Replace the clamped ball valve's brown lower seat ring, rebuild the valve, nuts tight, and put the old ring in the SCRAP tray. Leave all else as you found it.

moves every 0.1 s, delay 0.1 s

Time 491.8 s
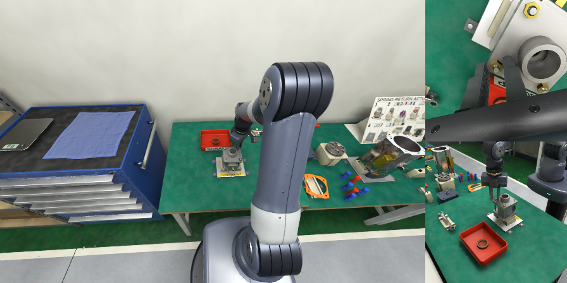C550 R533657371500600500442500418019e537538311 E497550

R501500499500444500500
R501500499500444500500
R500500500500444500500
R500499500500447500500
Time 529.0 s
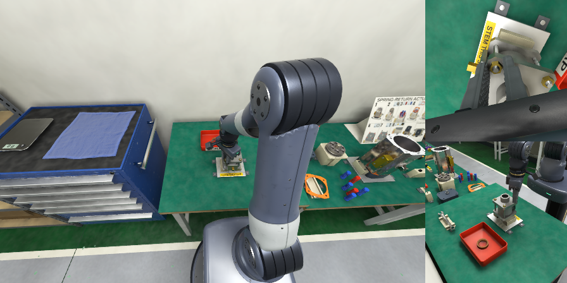C550 R517657353500600500431500572019e531533300 E497550

R500499500500477500500
R500500499500492500500
hold
R501500500500500500490
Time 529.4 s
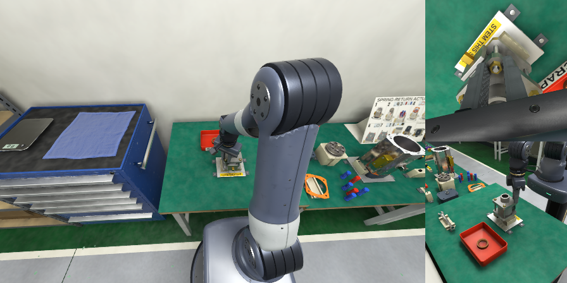C550 R517657353500600499413500549019e531533300 E497550

hold
hold
hold
hold
hold
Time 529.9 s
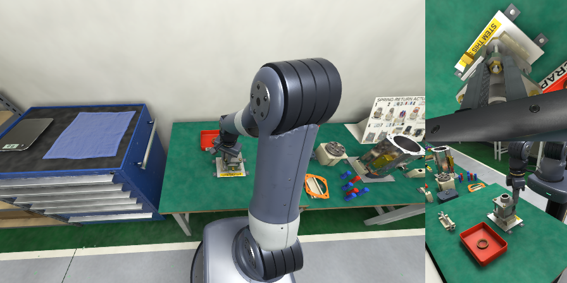C550 R517657353500600499413500549018e531533300 E497550

hold
hold
R500499499501500500497
R500499499501500500497
R500499499500500501506
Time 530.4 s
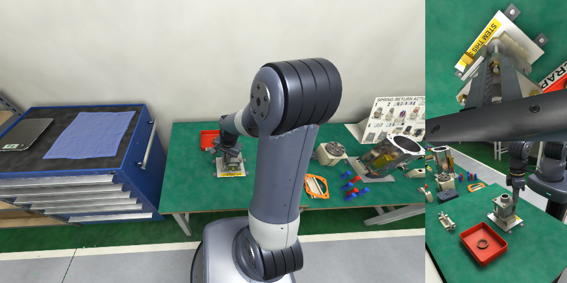C550 R517657353500600500413500549013e531533300 E497550

hold
hold
hold
hold
R500499499500523500500
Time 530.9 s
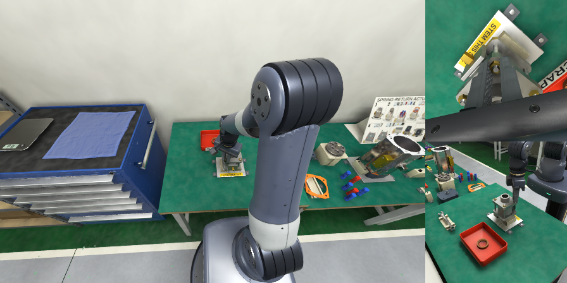C550 R517657353500600500413500549012e531533299 E497550

R500499499500547500500
R500499499500555500500
R500499499500556501500
R500499499500556501500
